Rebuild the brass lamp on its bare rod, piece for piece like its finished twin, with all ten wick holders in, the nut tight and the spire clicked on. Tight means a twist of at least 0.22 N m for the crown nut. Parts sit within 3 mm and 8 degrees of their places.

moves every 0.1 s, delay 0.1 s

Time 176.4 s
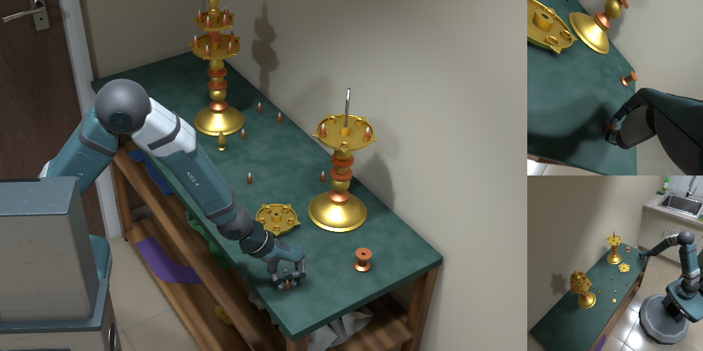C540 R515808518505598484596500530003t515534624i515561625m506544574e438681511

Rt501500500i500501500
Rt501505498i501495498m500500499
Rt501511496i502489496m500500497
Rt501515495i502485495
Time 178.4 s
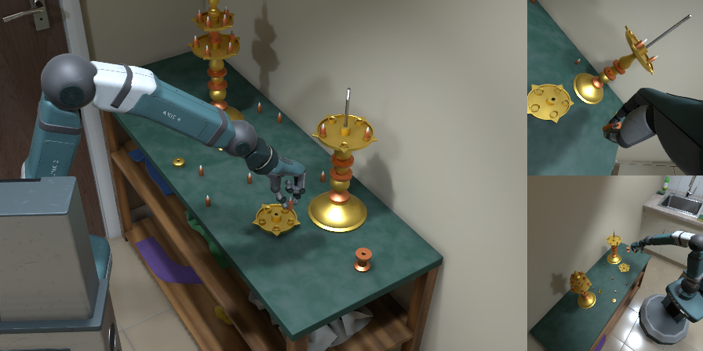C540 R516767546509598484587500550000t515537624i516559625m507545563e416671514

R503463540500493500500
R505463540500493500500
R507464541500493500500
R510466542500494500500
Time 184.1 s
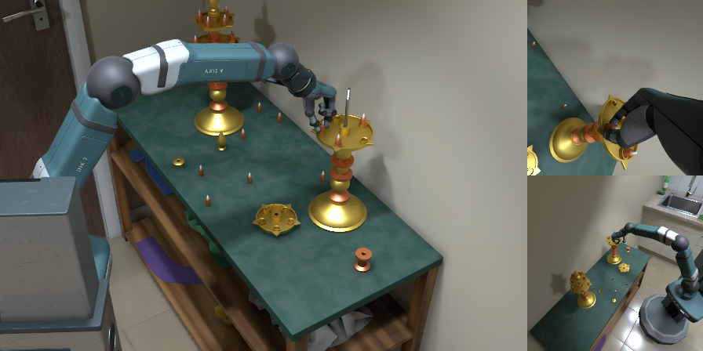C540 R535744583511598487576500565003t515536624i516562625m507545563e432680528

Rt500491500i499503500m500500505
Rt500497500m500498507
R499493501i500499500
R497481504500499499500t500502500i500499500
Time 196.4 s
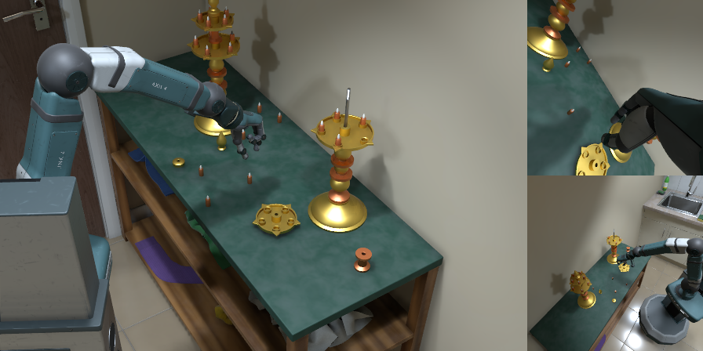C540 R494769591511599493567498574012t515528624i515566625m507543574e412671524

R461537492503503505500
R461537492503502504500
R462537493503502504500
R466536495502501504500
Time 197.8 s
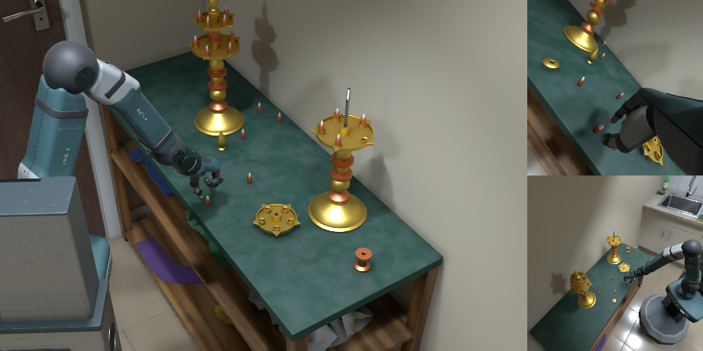C540 R465798586500600500571500570012t515528624i515566625m507543574e413672529

R501517507
R500518505500499500500
R500515503
R500511502
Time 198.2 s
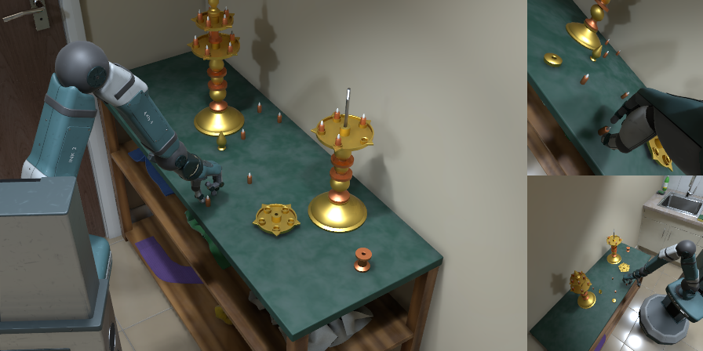C540 R466805589500600500570500571012t515528624i515566625m507543574e417676535

R500506500
hold
hold
hold
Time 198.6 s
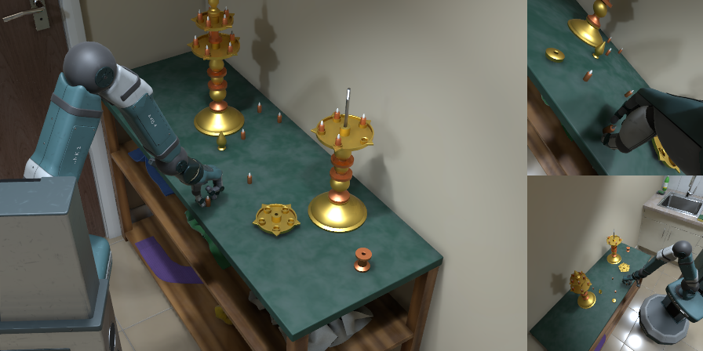C540 R466808589500600500570500571012t515528624i515566625m507543574e420677537

Rt500504500i500497500
hold
Rt500504500i500497500
Rt500504500i500497500
Rt500504500i500497500
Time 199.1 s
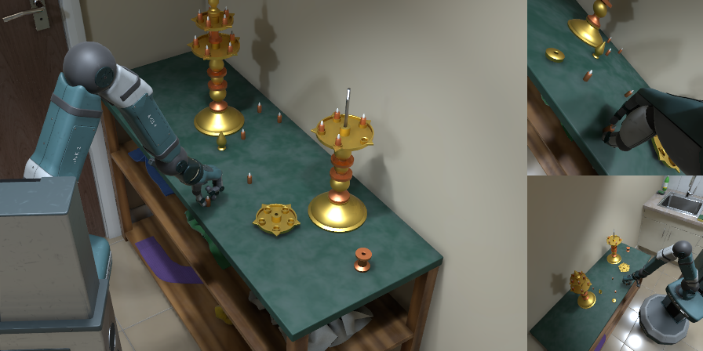C540 R466808589500600500570500571008t515531624i515564625m507543574e420677537

Rt500504500i500496500
Rt500504500
Rt500504500i501496500
Rt500502499i500498499
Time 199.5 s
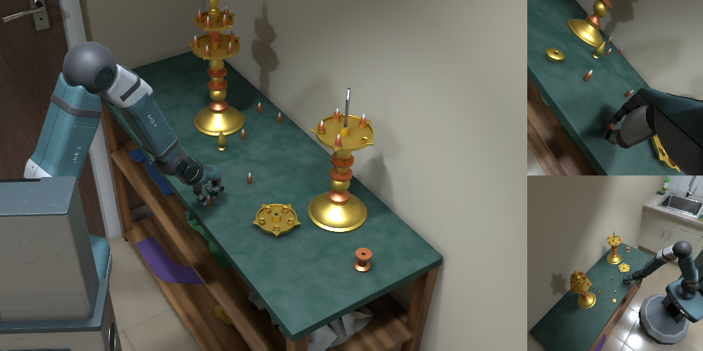C540 R466808589500600500570500571002t515535625i515561625m507543574e420677537

Rt500508497i501492497m500500498
Rt501513495i502487495m500500497
Rt501515495i502486495
Rm500500497
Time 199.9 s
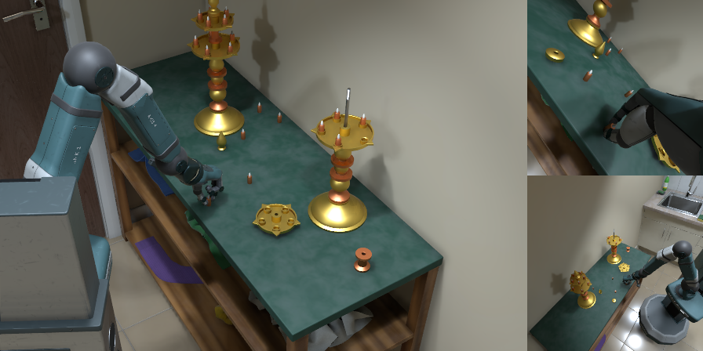C540 R466808589500600500570500571000t515536624i516559625m507543572e420677537

Rm500500497
R500496500m500500497
R500490500m500500497
R503481499
R508472498500502500500m500500497
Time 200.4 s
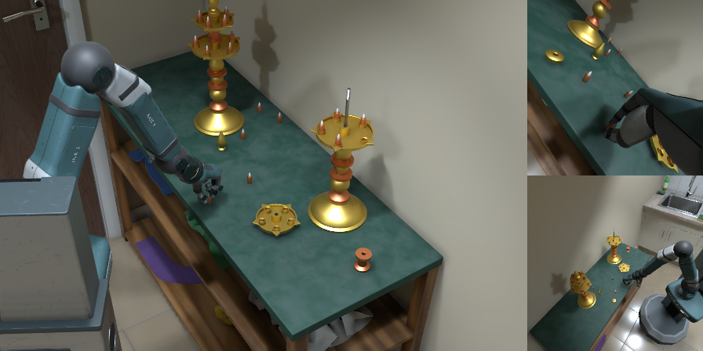C540 R466806589500600500570500571000t515537624i516559625m507544568e418676535

R516464496500504500500
R525460493500506500500m500500497
R532458490499507500500
R535459489499507500500
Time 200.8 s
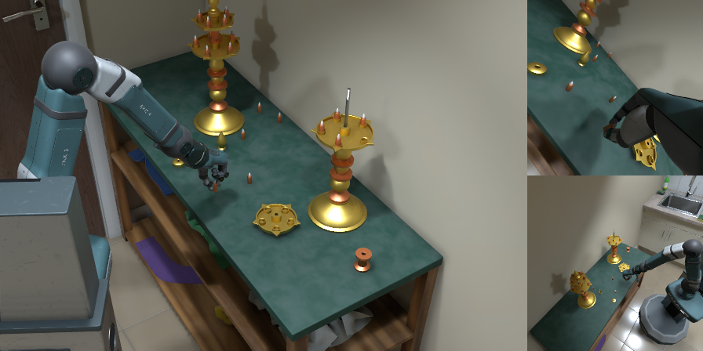C540 R472792587500600501574499568000t515537624i516559625m507544565e412672527

R536459489500507500500m500501498
R537460488500507500500
R537461487500507500500
R538461487500507500500
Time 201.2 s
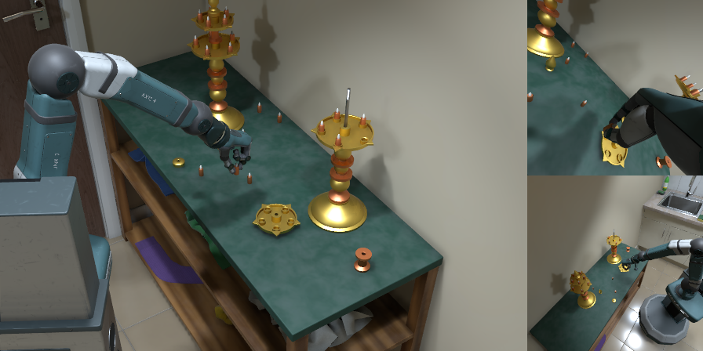C540 R486775583500600500580500559000t515537624i516559625m507545563e409669521

R538461487500507500500
R538462487500506500500
R538463487500506500500
R539463486500506500500
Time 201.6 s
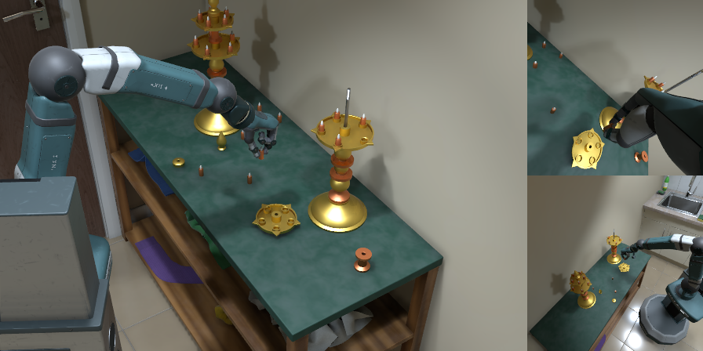C540 R502758578500600500586500551000t515537624i516559625m507545562e410669519

R540464486500506499500
R540465486500506499500
R542466487500505500500
R544468489500505500500
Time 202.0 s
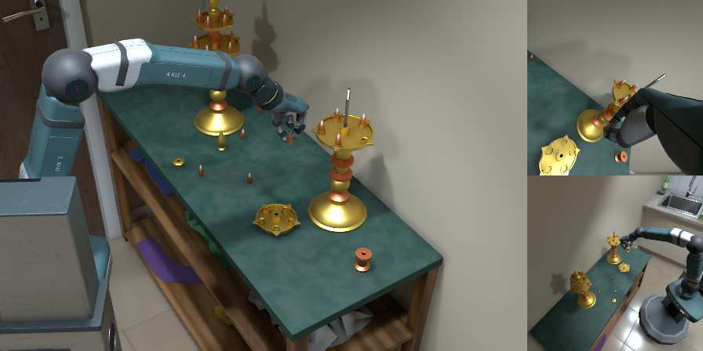C540 R518743573500600500590500543000t515537624i516559625m507545562e416671520

R546474491500505499500
R547480495500504499500
R548489500500503499500
R549499505500502499500
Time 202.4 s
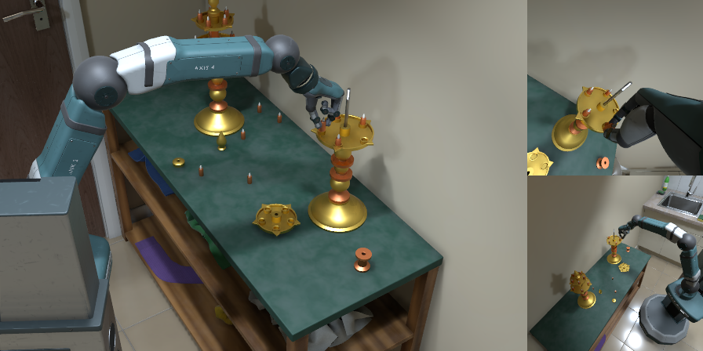C540 R537731570499600500593500537000t515537624i516559625m507545562e430677523

R545508508
R538515510
R527518509
R516518505
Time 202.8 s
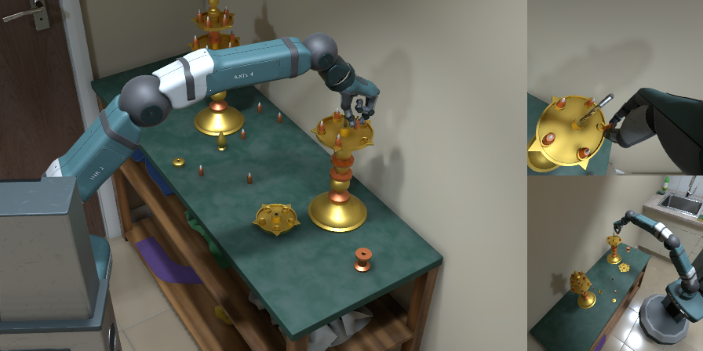C540 R556734573499600500594501535000t515537624i516559625m507545562e447692528

R507513502
R502507501
hold
R500500500
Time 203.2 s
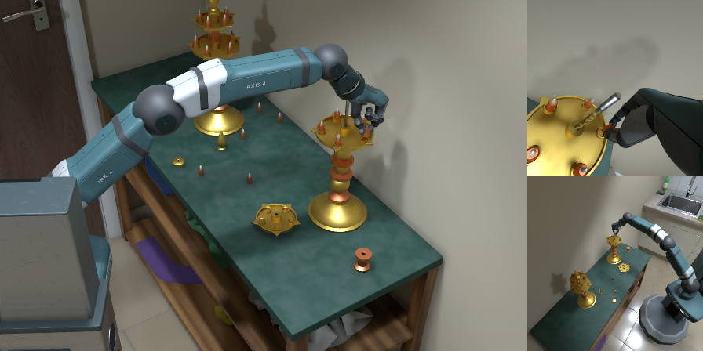C540 R560740574500600500594500535000t515537624i516559625m507545562e451697530

R500500500
Rt502513495
hold
hold
R499501499
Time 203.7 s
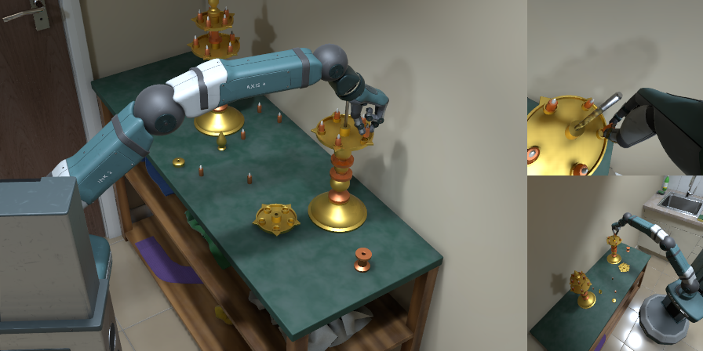C540 R560740574500600500594500535000t516537624i516559625m507545562e451696530

R498503499
R498504499
R499504500
R499504500
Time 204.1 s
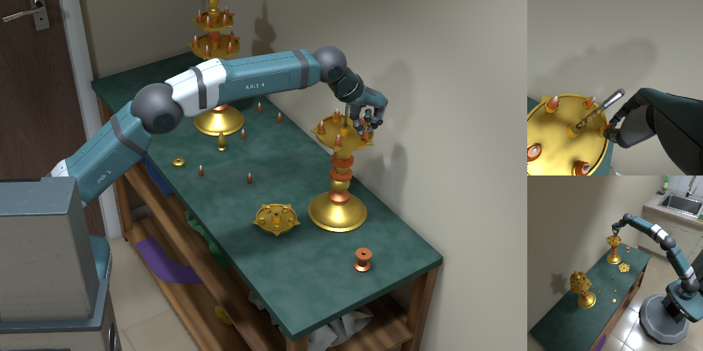C540 R559741574500600500594500535000t516537624i516559625m507545562e451695530

R499504500
R500504500
R500504500
hold
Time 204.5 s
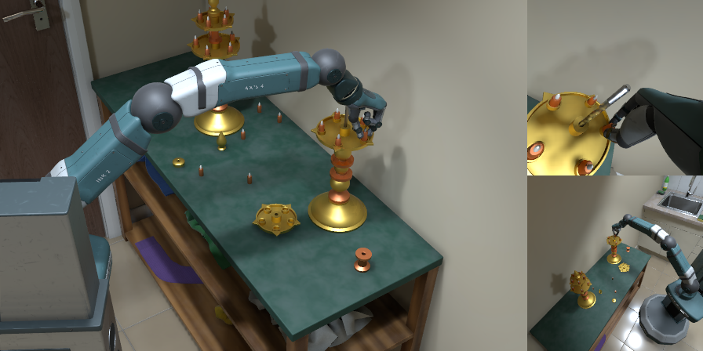C540 R559743574500600500594500535000t516537624i516559625m507545562e450695529

hold
hold
hold
R500502500
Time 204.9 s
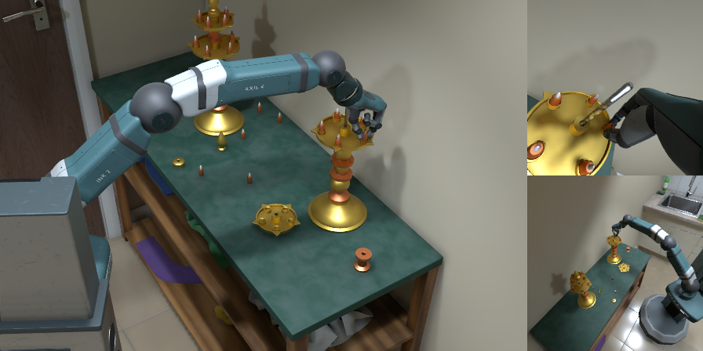C540 R559743574500600500594500535000t516537624i516559625m507545562e450695529

R500504500
hold
hold
hold
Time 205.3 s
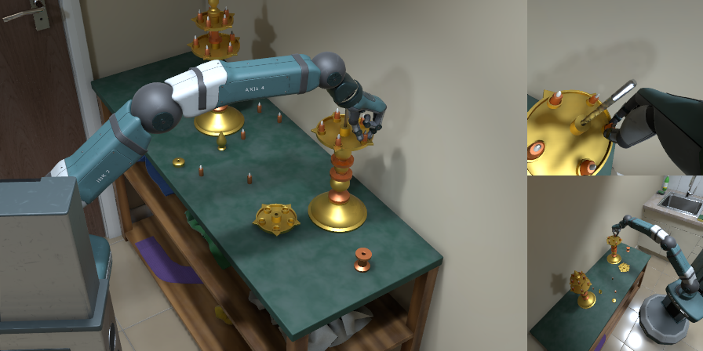C540 R559744574500600500594500535000t516537624i516559625m507545562e450695529

hold
hold
R500501500
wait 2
Rt501507498i501493498
Rt500499500i500499500
Rt500498500i500502500
Rt500496500i500504500
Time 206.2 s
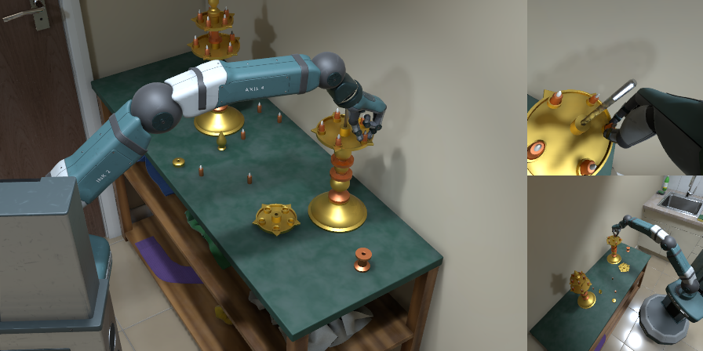C540 R559744574500600500594500535000t516537624i516559625m507545562e450695529

Rt500490500i500509500m500500502
Rt500489500i500511500m500499507
Rt499492500i499512500m499499506
Ri499509500m499500506
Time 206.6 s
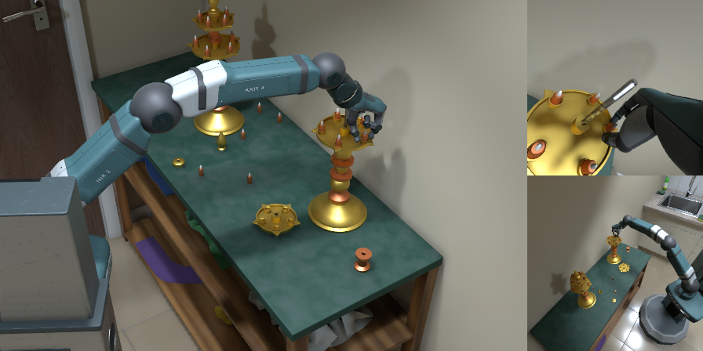C540 R559744574500600500594500535012t516528624i516566625m507544565e450695529

R500494498501501500500i499506501m499500506
R499481496501502500500i500500501m500500505
R498475491503505500500i500495501
R498480485505508499500i500494500
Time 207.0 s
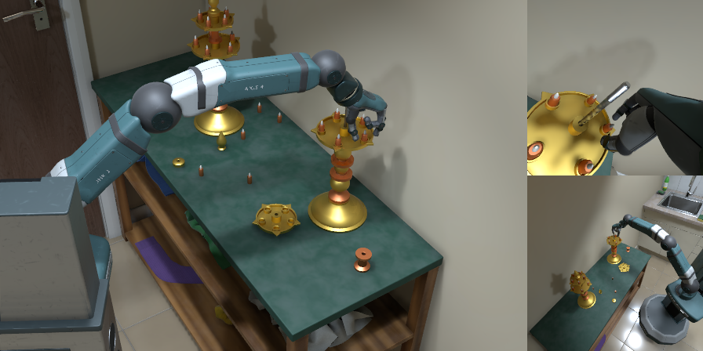C540 R559741573500600501594500534020t515524624i515575625m506544573e450695529

R497492478507511499500m500500501
R497502473509514498500
R496510471511516497500
R495516471512516497500
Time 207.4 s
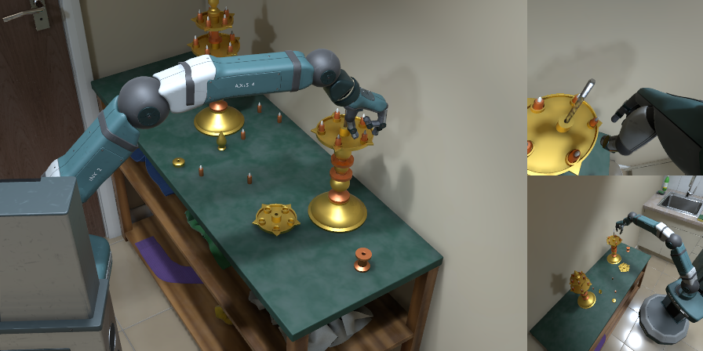C540 R558737567502600509598496521018t515524624i515570626m506543574e444688524

R495519473512516497500
R495522474512515497500
R495525476512514497500
R494528478512514497500
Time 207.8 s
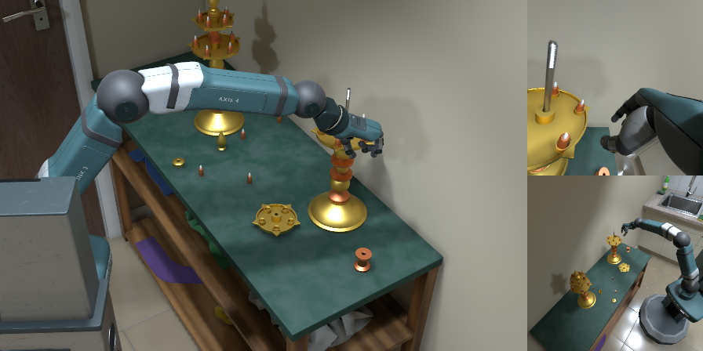C540 R556745555512596526599489494018t515524624i515570625m506543574e437681519

R494530480513514497500
R494532481514514496500
R493533482514513496500
R493534483514513496500
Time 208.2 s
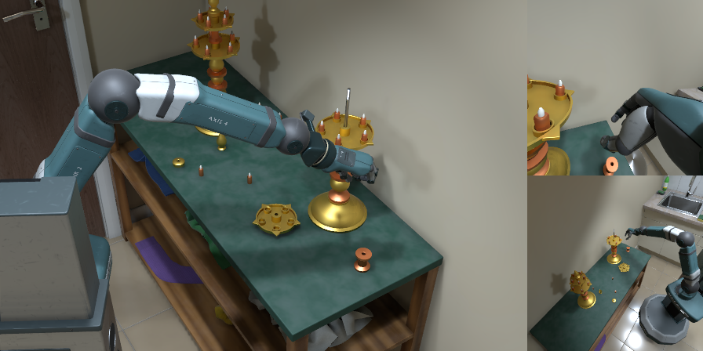C540 R554757547524588540595488471018t515524624i515570625m506543574e435679516

R493535484514512496500
R493537485515512495500
R493538485515512495500
R494538485515511495500
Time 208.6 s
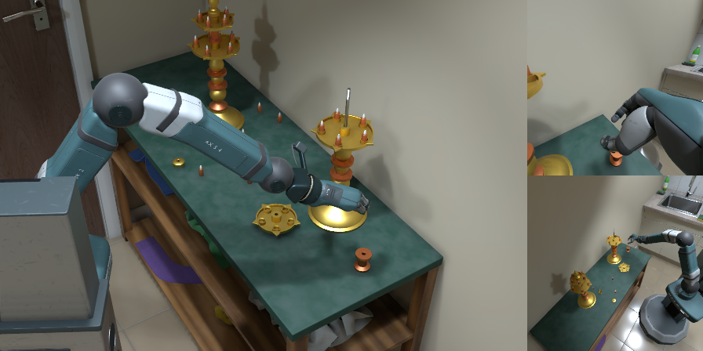C540 R552771541538576552587490452018t515524624i515570625m506543574e438681515

R495538486515511495500
R496539487515510495500
R499536489513508496500
R503530493509506497500
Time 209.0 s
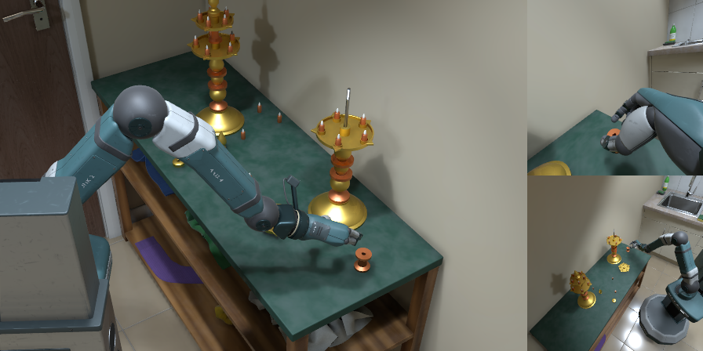C540 R550787536552560561578496437018t515524624i515570625m506543574e447688514

R505520496506503498500
R503509498
hold
hold
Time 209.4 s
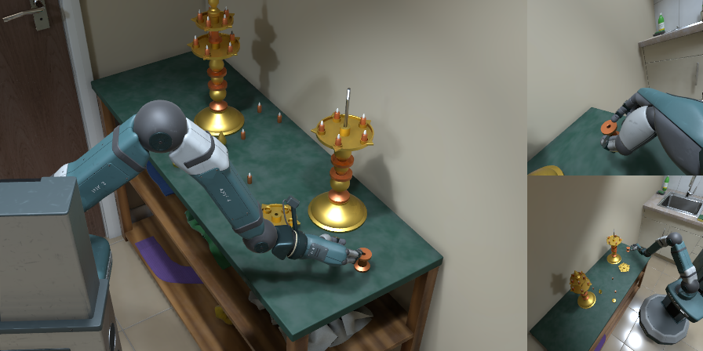C540 R551795534557553563574500433018t515524624i515570625m506543574e454695514

hold
R500500500500500500500
R501500500t500493501i500506500
R507503500t500487501i500512500
R514506500
